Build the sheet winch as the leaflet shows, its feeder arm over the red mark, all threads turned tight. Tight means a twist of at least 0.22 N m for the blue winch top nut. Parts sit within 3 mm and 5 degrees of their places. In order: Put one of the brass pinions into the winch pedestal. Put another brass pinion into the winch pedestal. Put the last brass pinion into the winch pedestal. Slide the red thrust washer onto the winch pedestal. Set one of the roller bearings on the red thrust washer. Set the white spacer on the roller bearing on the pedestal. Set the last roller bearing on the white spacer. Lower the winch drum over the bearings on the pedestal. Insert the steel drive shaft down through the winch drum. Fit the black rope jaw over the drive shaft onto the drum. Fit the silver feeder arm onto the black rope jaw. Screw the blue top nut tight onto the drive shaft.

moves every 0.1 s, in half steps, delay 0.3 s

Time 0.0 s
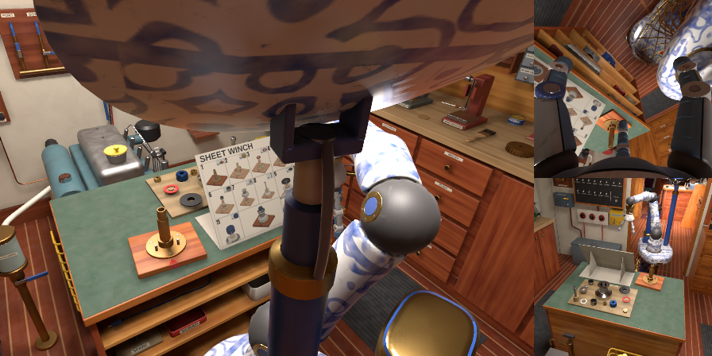C532 R536631424500600499436499423142t500418647i571541647m429541647e545571343

hold
R500494500
R500482500e500482500
R500466500e500464500
R500452500e500454500
R500446500e500454500
R500448500e500454500
R500452500e500454500
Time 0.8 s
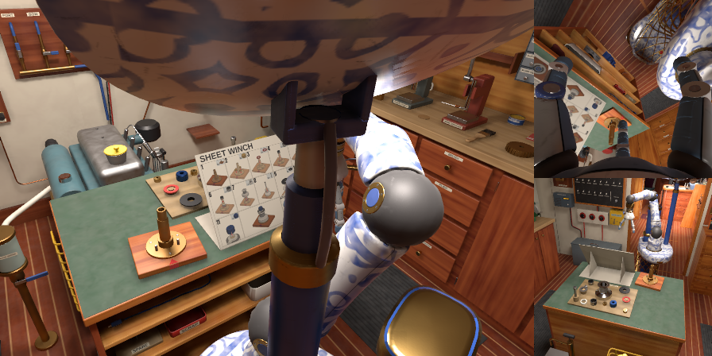C532 R536626424500600499436499423142t500418647i571541647m429541647e545567343

R500456500e500456500
R500462500e500456500
R500478500e500464500
hold
hold
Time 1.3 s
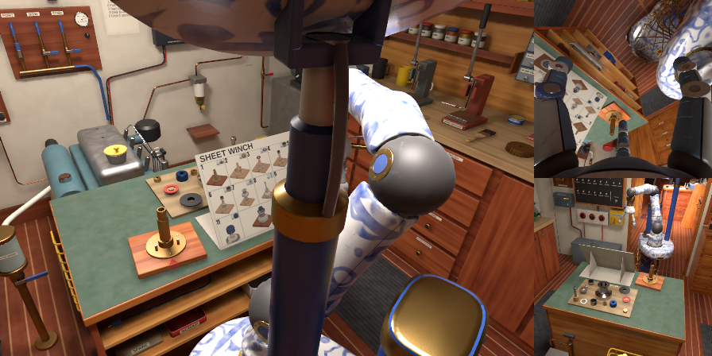C532 R536613424500600499436499423142t500418647i571541647m429541647e545555343

hold
hold
hold
B500498500
B500494501
B499487503
